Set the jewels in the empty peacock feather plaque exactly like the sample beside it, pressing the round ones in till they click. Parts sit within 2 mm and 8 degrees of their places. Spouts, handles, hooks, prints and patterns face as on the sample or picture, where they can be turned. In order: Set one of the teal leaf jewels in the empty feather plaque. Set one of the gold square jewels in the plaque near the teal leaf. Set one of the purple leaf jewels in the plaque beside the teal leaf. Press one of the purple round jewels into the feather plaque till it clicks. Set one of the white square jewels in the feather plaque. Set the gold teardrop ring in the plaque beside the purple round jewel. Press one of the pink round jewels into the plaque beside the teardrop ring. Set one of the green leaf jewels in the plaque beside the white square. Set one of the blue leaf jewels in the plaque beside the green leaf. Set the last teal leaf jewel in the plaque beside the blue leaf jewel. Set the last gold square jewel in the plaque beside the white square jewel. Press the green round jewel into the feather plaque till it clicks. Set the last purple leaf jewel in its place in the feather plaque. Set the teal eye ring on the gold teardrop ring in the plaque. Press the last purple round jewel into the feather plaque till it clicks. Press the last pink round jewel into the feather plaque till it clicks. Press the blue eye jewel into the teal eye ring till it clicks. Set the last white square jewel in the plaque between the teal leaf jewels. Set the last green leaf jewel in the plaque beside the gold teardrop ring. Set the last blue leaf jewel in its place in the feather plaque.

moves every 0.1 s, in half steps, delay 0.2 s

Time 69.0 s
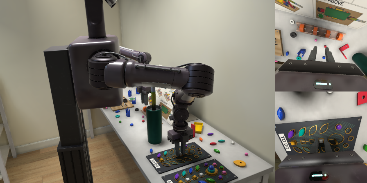C520 R540663480500600500592500540019e542552418 L501639583500600500551500414028e440548617

R526446488500488500500 L495506502500504500500
R548434483500478500500e497450483 L494510504
R564440477500470500500e496448485 L493514506500506500500e504496502
R572456474500466500500e496458489 L492518507500508500500e502494501
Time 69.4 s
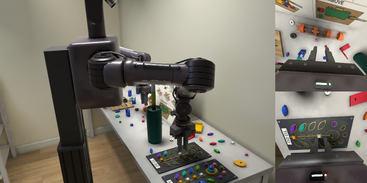C520 R546652478501600500588500547019e541545415 L500640583500600500549500413028e439549617

R574468473500466500500 L492522507500508500500
R574476473500466500500 L493526510501508498500
R574484473500464500500 L490528511501510498500
R574490473500464500500 L490528511500510500500
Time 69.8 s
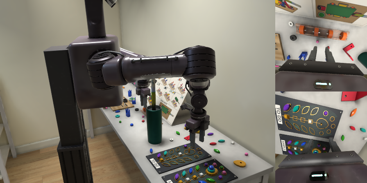C520 R563644473500600500573500568055e541537412 L499646586500600500543500410028e438548617

R574496473500464500500 L491528509500508500500
R576500474500464500500 L495526506500506500500
R574506473501466498500 L494524504500506500500
R573514472501466498500e508520530 L496522503
